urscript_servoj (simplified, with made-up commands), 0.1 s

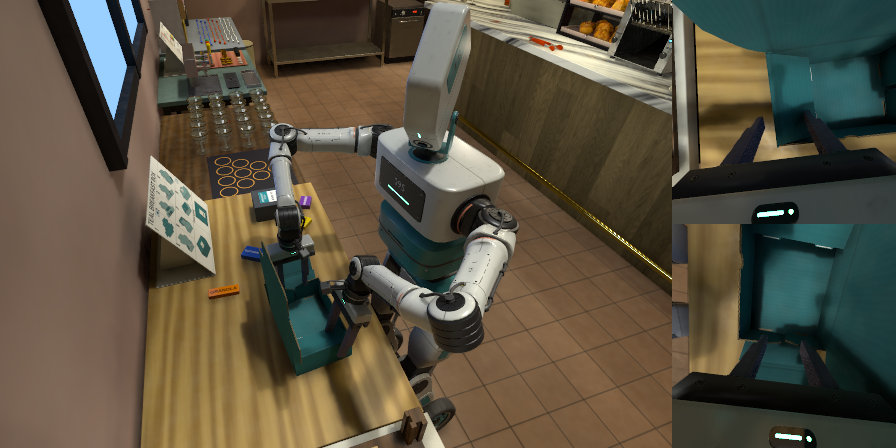R joints 93 28 -106 103 -91 75 -12, 429 -96 86, 1 0 -100, 100 -5 1, 61. L joints 98 37 -118 128 -118 68 -84, 398 136 75, 30 -1 -95, -4 -100 0, 74. Torso joints 368. Base. Camera 681 703 1008, -34 -69 -64, -90 44 0
right: servoj([1.6206, 0.4903, -1.8504, 1.7998, -1.5925, 1.3103, -0.2123])
right: rq_move(134)
left: servoj([1.7115, 0.6471, -2.0640, 2.2262, -2.0587, 1.1952, -1.4723])
left: rq_move(107)
set_torso([0.368])
set_base([0.000, 0.000, 0.0000])

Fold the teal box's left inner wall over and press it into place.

right: servoj([1.6063, 0.4873, -1.8599, 1.7884, -1.5987, 1.3014, -0.2213])
right: rq_move(133)
left: servoj([1.6660, 0.6055, -2.1201, 2.2943, -2.2916, 1.2772, -1.3101])
left: rq_move(149)
